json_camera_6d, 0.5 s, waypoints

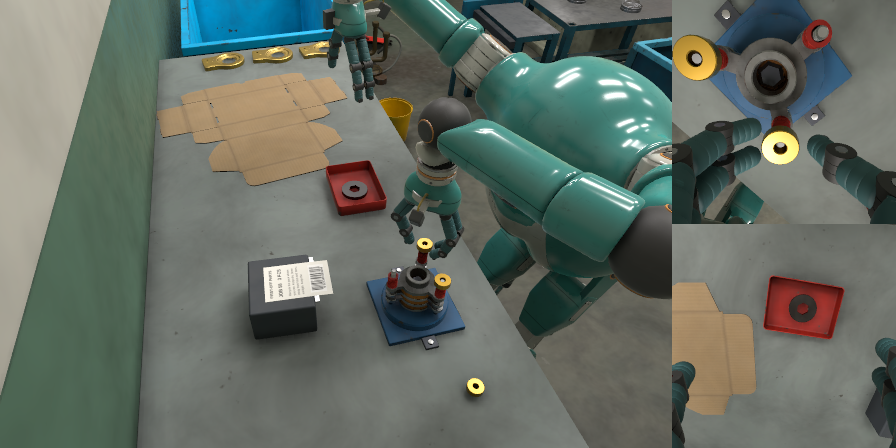R 23 -292 935, 1 72 70, 41 63 -66, 126, tips 0 -75 146, 12 74 147, -12 74 147. L 151 31 814, 1 72 70, -86 -35 37, 33, tips 0 26 146, 12 -24 146, -12 -24 146. Base. Camera 715, -1 -72 -70
{"right": {"position": [0.023, -0.292, 0.935], "rotation": [0.910, -0.298, 0.288, 0.414, 0.631, -0.656], "gripper": 0.126, "thumb": [0.000, -0.075, 0.146], "index": [0.012, 0.074, 0.147], "middle": [-0.012, 0.074, 0.147]}, "left": {"position": [0.151, 0.031, 0.814], "rotation": [-0.505, 0.603, -0.618, -0.863, -0.346, 0.367], "gripper": 0.033, "thumb": [0.000, 0.026, 0.146], "index": [0.012, -0.024, 0.146], "middle": [-0.012, -0.024, 0.146]}, "base": [0.000, 0.000, 0.000]}

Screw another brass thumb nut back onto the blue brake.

{"right": {"position": [0.023, -0.292, 0.935], "rotation": [0.910, -0.298, 0.288, 0.414, 0.631, -0.657], "gripper": 0.126, "thumb": [0.000, -0.075, 0.146], "index": [0.012, 0.074, 0.147], "middle": [-0.012, 0.074, 0.147]}, "left": {"position": [0.151, 0.032, 0.811], "rotation": [0.596, 0.556, -0.579, -0.803, 0.416, -0.427], "gripper": 0.033, "thumb": [0.000, 0.026, 0.146], "index": [0.012, -0.024, 0.146], "middle": [-0.012, -0.024, 0.146]}, "base": [0.000, 0.000, 0.000]}
